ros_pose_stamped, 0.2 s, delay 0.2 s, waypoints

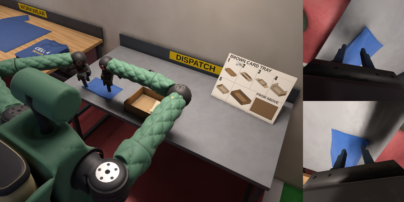R 691 316 83, 16 12 -98, -86 -47 -20, 44. L 641 473 83, 18 6 -98, 86 48 19, 44. Base. Camera -215 -585 1054, 64 41 -65, 55 -83 2
right_pose: {position: {x: 0.6913, y: 0.3158, z: 0.0826}, orientation: {x: -0.858, y: 0.505, z: -0.037, w: 0.093}}
right_gripper: {position: 0.0441}
left_pose: {position: {x: 0.6410, y: 0.4728, z: 0.0826}, orientation: {x: 0.504, y: 0.858, z: 0.072, w: 0.064}}
left_gripper: {position: 0.0443}
base: {forward: 0.0000, left: 0.0000, turn_left: 0.000}

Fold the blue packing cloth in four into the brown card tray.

right_pose: {position: {x: 0.7063, y: 0.3096, z: 0.0837}, orientation: {x: -0.889, y: 0.449, z: -0.016, w: 0.084}}
left_pose: {position: {x: 0.6396, y: 0.4555, z: 0.0840}, orientation: {x: 0.447, y: 0.891, z: 0.058, w: 0.055}}
base: {forward: 0.0005, left: -0.0004, turn_left: 0.000}
